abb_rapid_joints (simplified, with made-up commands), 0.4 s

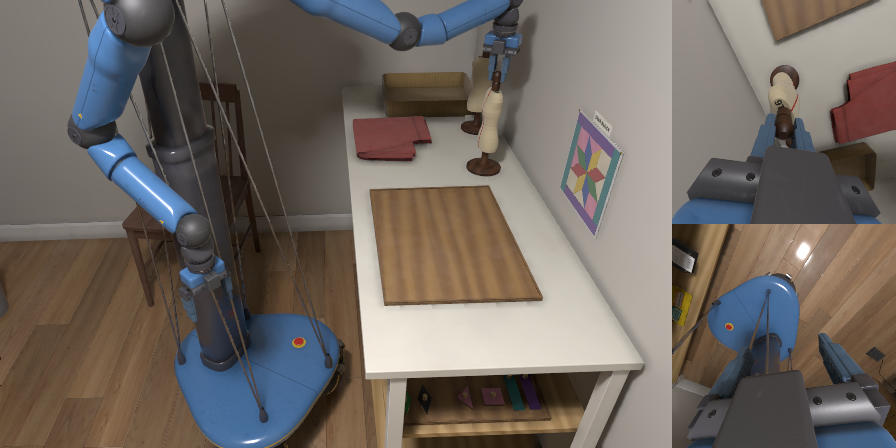R joints 2 -48 108 0 -60 13, 92 -216 772, 0 0 -100, -27 -96 0, 94. L joints 48 54 53 0 -107 -138, 506 682 1111, 0 0 -100, -100 1 0, 26. Torso joints 793. Base. Camera 839 -885 1683, -41 70 -58, 88 48 -3
T_ROB_R: MoveAbsJ [2.3,-47.9,107.9,0.0,-60.0,13.2], v10, fine, tool0;
T_ROB_R: g_MoveTo 94.0;
T_ROB_L: MoveAbsJ [47.6,54.4,52.8,-0.1,-107.1,-138.2], v10, fine, tool0;
T_ROB_L: g_MoveTo 25.6;
Set_torso [792.8];
Set_base [0.0,0.0,0.0];

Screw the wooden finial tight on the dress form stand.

T_ROB_R: MoveAbsJ [2.7,-47.9,107.9,0.0,-60.0,12.8], v10, fine, tool0;
T_ROB_L: MoveAbsJ [47.5,54.5,52.7,0.0,-107.1,-163.9], v10, fine, tool0;
T_ROB_L: g_MoveTo 35.6;
Set_base [-0.1,0.0,0.0];
